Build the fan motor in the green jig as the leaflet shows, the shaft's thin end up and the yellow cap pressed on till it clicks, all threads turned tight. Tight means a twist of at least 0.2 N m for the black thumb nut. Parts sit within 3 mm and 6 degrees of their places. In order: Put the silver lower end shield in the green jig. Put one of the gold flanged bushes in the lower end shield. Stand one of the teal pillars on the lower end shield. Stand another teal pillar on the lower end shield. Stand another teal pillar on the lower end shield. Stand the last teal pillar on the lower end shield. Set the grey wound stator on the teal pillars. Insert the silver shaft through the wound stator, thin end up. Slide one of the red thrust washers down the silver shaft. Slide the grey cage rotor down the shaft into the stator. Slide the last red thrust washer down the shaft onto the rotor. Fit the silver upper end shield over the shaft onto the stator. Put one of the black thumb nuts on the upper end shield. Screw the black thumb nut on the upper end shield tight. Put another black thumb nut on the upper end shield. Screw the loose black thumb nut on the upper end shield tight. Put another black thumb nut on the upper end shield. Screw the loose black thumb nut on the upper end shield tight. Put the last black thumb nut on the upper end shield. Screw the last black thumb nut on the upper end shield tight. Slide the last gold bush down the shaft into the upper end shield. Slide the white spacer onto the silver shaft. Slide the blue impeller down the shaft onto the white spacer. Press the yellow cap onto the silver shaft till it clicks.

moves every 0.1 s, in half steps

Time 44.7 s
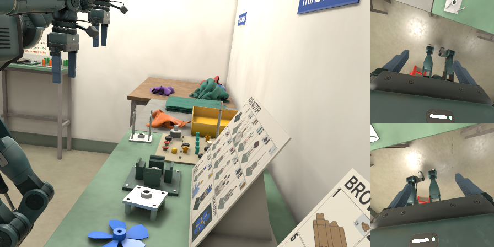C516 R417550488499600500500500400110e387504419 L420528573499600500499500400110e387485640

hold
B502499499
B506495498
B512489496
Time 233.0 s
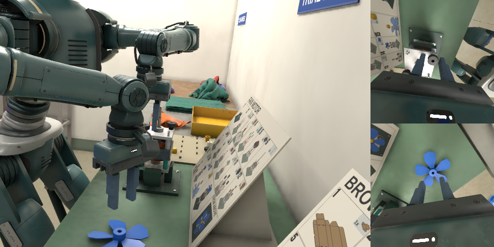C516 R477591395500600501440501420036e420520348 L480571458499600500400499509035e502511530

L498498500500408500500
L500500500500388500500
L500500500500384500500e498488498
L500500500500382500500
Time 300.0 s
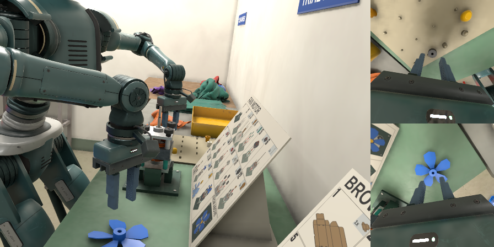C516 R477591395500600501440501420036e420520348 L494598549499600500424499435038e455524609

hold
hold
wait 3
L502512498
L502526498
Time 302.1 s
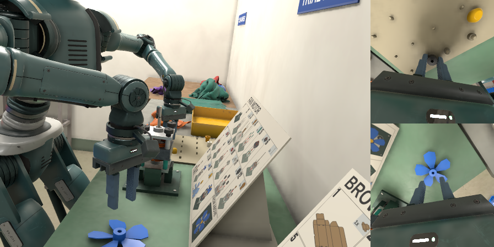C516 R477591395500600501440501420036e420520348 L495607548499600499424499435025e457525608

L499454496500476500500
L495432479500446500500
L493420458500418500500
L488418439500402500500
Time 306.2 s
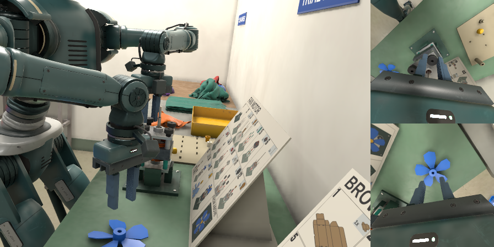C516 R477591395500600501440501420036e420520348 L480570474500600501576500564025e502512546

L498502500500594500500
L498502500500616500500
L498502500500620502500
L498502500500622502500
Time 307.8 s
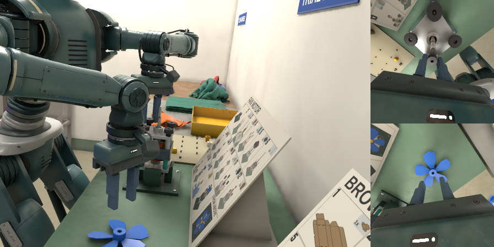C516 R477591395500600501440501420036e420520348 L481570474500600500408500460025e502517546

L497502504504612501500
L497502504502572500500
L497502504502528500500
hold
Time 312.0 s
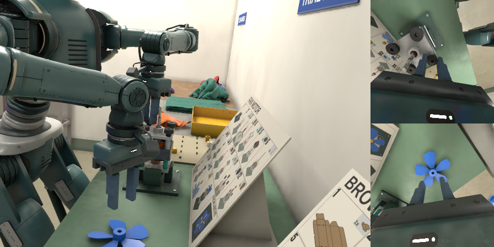C516 R477591395500600501440501420036e420520348 L480571474499600500433499574025e502513546

L499500504500594500500
L500500502500614500500
L500500502502618500500
L500500502500620500500
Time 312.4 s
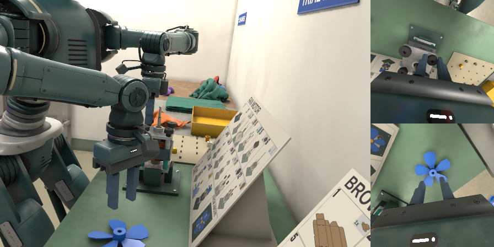C516 R477591395500600501440501420036e420520348 L480571474499600500497500600025e502514546

L500500502500620500500
L500500502502618500500
L500500502502618500500
L500500502500618500500
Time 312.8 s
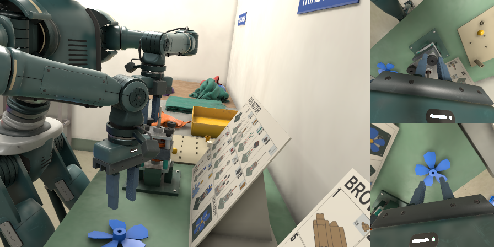C516 R477591395500600501440501420036e420520348 L480571474499600500581500558025e502515546

L498500502500618500500
L498500500502618500500
L498500500502620500500e501498496
L498500500500620502500
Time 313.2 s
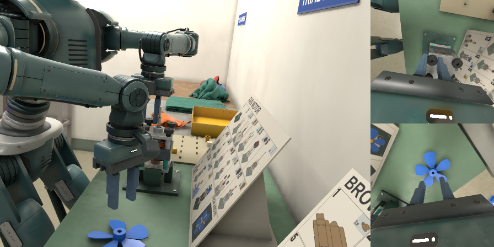C516 R477591395500600501440501420036e420520348 L480571474499600501599501486025e502516546

L498500500500620502500
L498500502500618500500
L496500501502618502500
L496500501502618502500
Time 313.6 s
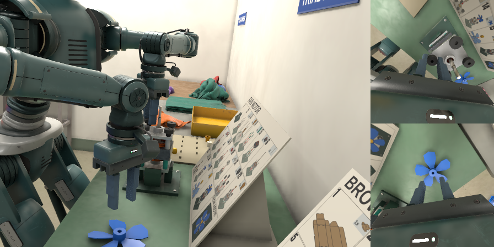C516 R477591395500600501440501420036e420520348 L481571474499600501544501410025e502517546

L496500501502620502500
L496500501502620502500
L496500501502618502500
L496500501502618500500
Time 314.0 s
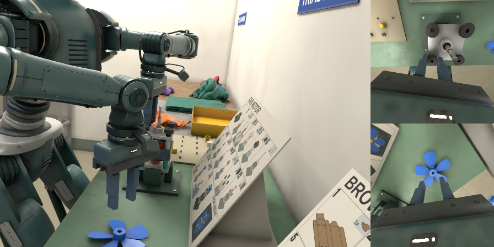C516 R477591395500600501440501420036e420520348 L481571474500600500470500404025e502518546

L495500503502620500500
L495500503502618500500
L497500504502618500500
L497500504502618500500
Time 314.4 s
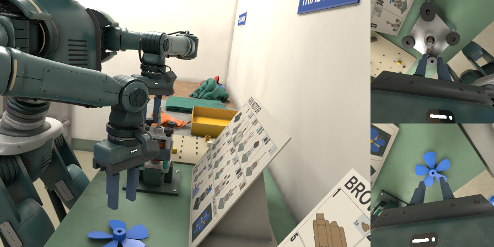C516 R477591395500600501440501420036e420520348 L481571474500600500408500461025e502518546

L497500504502612500500
L497500504502572500500
hold
L497500504502504500500
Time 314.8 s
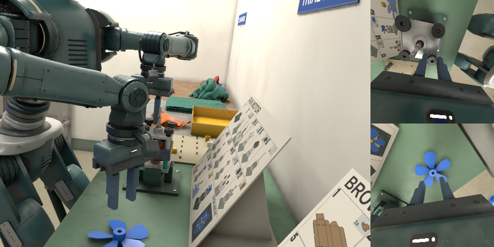C516 R477591395500600501440501420036e420520348 L480571474500600500401500513025e502519546

hold
L500500500500500500500
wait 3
L500500502500498500510
L500500502500500500509
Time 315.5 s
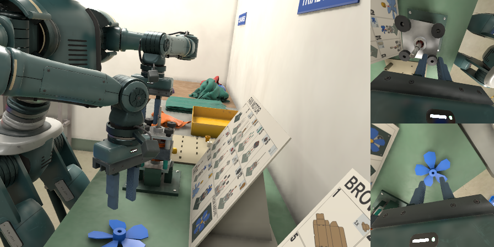C516 R477591395500600501440501420036e420520348 L480571474500600500401500513030e502519546

L498500502502500500500
L498500502
L500500502500496500500
L500500500500462500500
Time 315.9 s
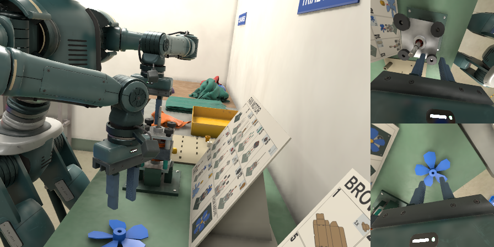C516 R477591395500600501440501420036e420520348 L480571474499600501401499512034e502519546

L500500500500416500500
L500500500500388500500
L500500500500382498500
L500500500500382498500
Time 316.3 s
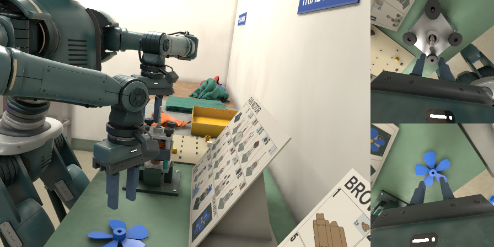C516 R477591395500600501440501420036e420520348 L480571474499600501412500453034e502519546

L500500500500382500500
L500500500500382500500
L500500500500380500500e500492498
L500500500500380500500
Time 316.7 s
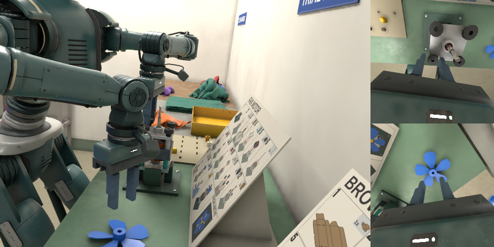C516 R477591395500600501440501420036e420520348 L480571474499600501478501402034e502518546

L500500500500382500500
L500500500500382500500
L500500500500382498500
L500500500500382498500
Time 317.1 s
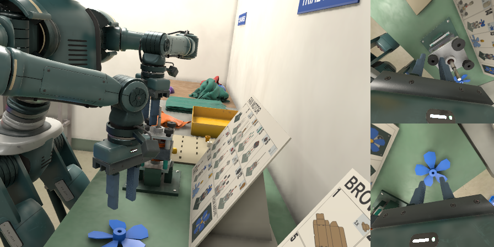C516 R477591395500600501440501420036e420520348 L480571474499600501569502428034e502518546

L500500500500382498500
L500500500500382500500
L500500500500382500500
L500500500500382498500e500492500
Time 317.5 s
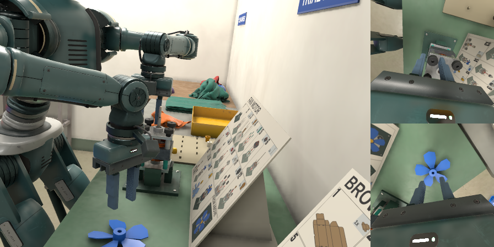C516 R477591395500600501440501420036e420520348 L480571474499600501600501505034e502518546

L500500500500382498500
L500500500500382500500
L500500500498382500500
L500500500500382498500
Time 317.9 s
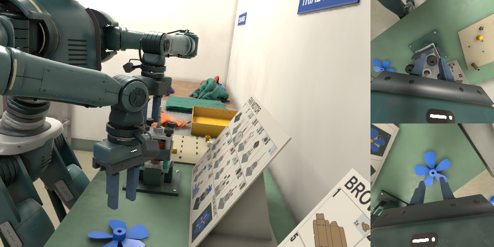C516 R477591395500600501440501420036e420519348 L480571474499600501569500573034e502517546

L500500500500382498500
L500500498500380500500e500490500
L500500500500380500500
L500500500500382500500
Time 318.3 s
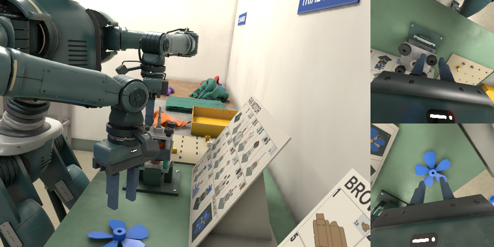C516 R477591395500600501440501420036e420520348 L480571474499600500478499598034e502516546

L500500500500386500466
L500500500500420500500
L500500500500466500500
hold
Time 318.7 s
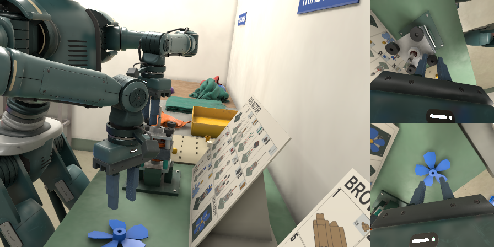C516 R477591395500600501440501420036e420520348 L480571474499600500429499570025e502516546

L499500504500504500500
L499500504502540500500
L499500504502586500500
L499500504500612500500
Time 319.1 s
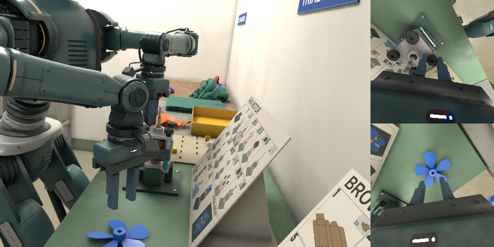C516 R477591395500600501440501420036e420520348 L480571474499600500451500587025e502516546

L500500502500620500500
L500500502502622500500
L500500502500620500500
L500500502500620500500
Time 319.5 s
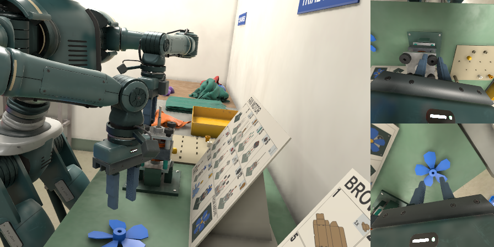C516 R477591395500600501440501420036e420520348 L480571474499600500536500593025e502517546

L500500502502618500500
L500500502502618500500
L498500502500618500500
L498500502500620500500
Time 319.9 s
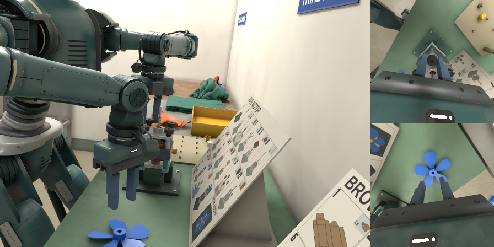C516 R477591395500600501440501420036e420520348 L480571474499600500594501534025e502518546

L498500500502620500500
L498500500502618500500
L498500500500618502500e500496500
L498500502500618502500
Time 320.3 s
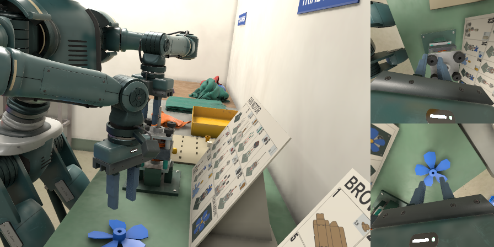C516 R477591395500600501440501420036e420520348 L481571474500600501591501459025e502518546

L496500501502620502500
L496500501502620502500
L496500501502618502500
L496500501502618502500
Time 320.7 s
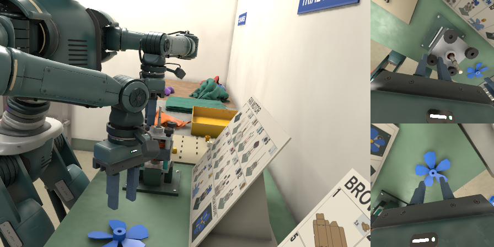C516 R477591395500600501440501420036e420520348 L481571474500600500518500402025e502518546

L496500501502620502500
L495500503502620500500
L495500503502618500500
L495500503502618500500
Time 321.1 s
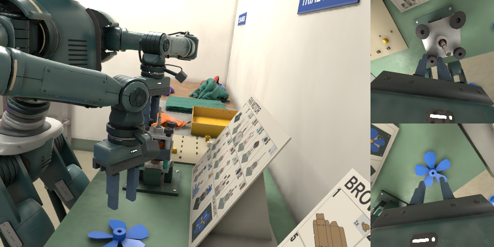C516 R477591395500600501440501420036e420520348 L481571474500600500445500417025e502519546

L497500504502618500500
L497500504502618500500
L497500504502616500500
L497500504502580500500
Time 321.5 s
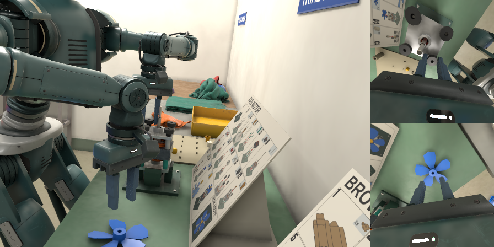C516 R477591395500600501440501420036e420520348 L480571474499600500400499498025e502519546

L497500504502534500500
hold
hold
L500500500500500500500
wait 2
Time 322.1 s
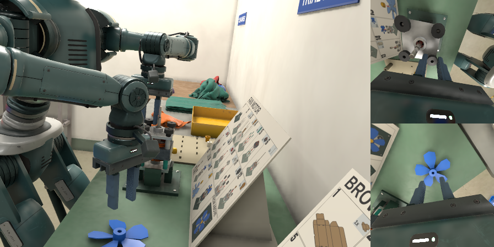C516 R477591395500600501440501420036e420520348 L480571474499600500401499514025e502520546

hold
L500500502500500500510
L500500502500500500509
L497500504502498500500
hold
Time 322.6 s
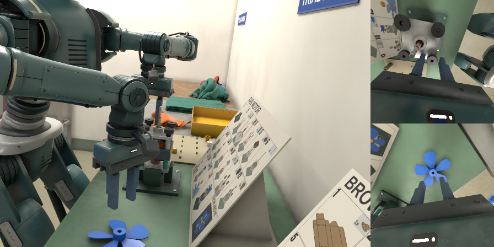C516 R477591395500600501440501420036e420520348 L480571474499600500401499513035e502520546

hold
L500500500500470500500
L500500500500424498500
L500500500500392498500
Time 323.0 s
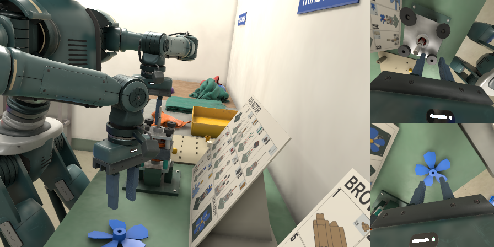C516 R477591395500600501440501420036e420520348 L480571474500600501401500487034e502519546

L500500500500384500500
L500500500500382500500
L500500500500380500500
L500500500500382500500
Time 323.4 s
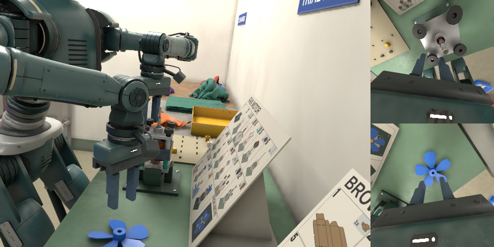C516 R477591395500600501440501420036e420520348 L480571474499600501445500416034e502520546

L500500500500382500500
L500500500500382500500e500490500
L500500500500382498500
L500498500500382498500
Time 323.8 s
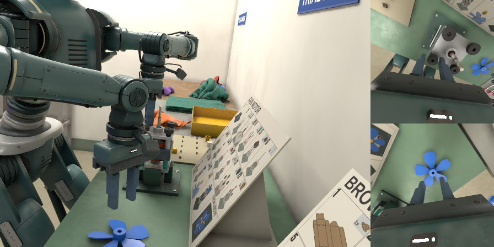C516 R477591395500600501440501420036e420520348 L480571474499600501528501404034e502519546

L500500500500382500500
L500500500498382500500
L500500500500382500500
L500500500500382500500
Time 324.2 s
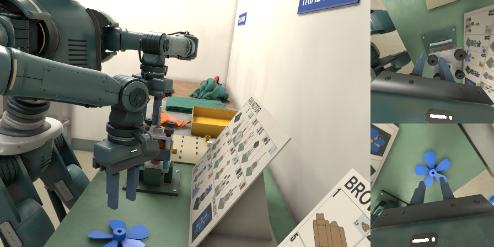C516 R477591395500600501440501420036e420520348 L480571474499600501591501459034e502519546

L500500500500382498500
L500500500500382498500
L500500500500382500500
L500500500500382500500
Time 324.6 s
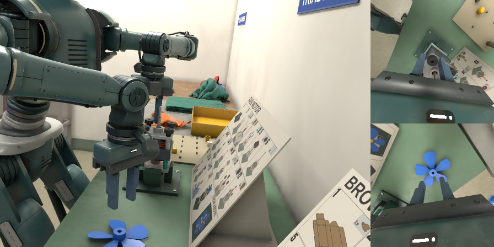C516 R477591395500600501440501420036e420520348 L480571474499600501590501544034e502519546

L500500500500382500500
L500500500500382498500e500492498
L500500500500382498500
L500500500500382500500
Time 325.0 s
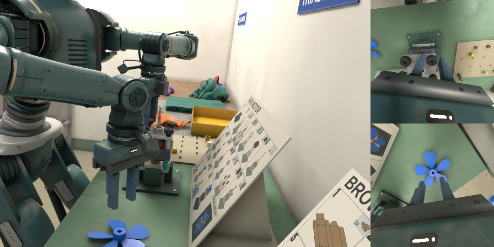C516 R477591395500600501440501420036e420520348 L480571474500600501525500597034e502518546

L500500500500382500500
L500500500500380500500
L500500500500382498466
L500500500500412500500
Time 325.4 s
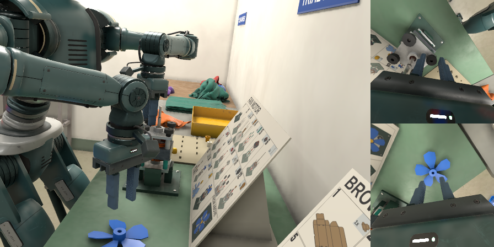C516 R477591395500600501440501420036e420520348 L480571474499600500451499587033e502518546

L500500500500458500500
hold
hold
L499500504500532500500
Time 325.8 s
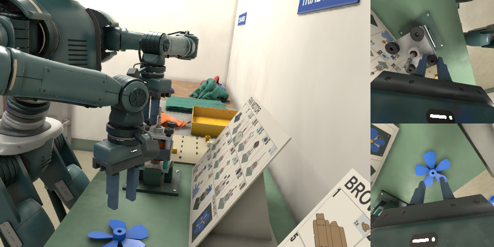C516 R477591395500600501440501420036e420520348 L480571474500600500428500569025e502518546

L499500504500578500500
L500500502502610500500
L500500502502620500500
L500500502500620500500
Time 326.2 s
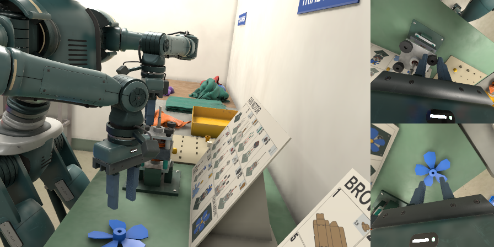C516 R477591395500600501440501420036e420520348 L480571474500600500489500599025e502519546

L500500502502618500500
L500500502502618500500
L500500502500618500500
L500500502502620500500
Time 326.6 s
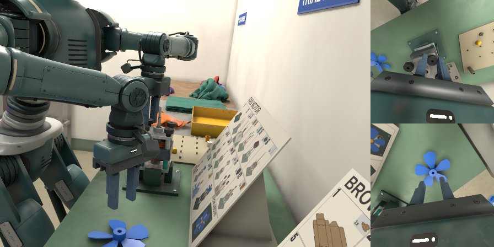C516 R477591395500600501440501420036e420520348 L480571474499600500568500573025e502519546

L498500502502620500500
L498500502500618500500e500492500
L498500502500618502500
L498500502502620500500
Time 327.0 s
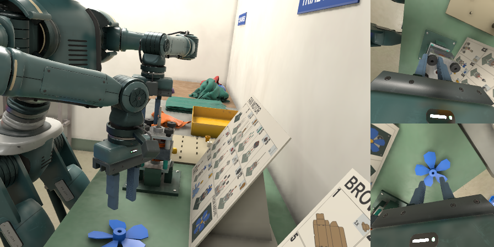C516 R477591395500600501440501420036e420520348 L480571474499600500600501496025e502519546

L498500502502620500500
L498500502502618502500
L498500502502618502500
L496500501502620502500
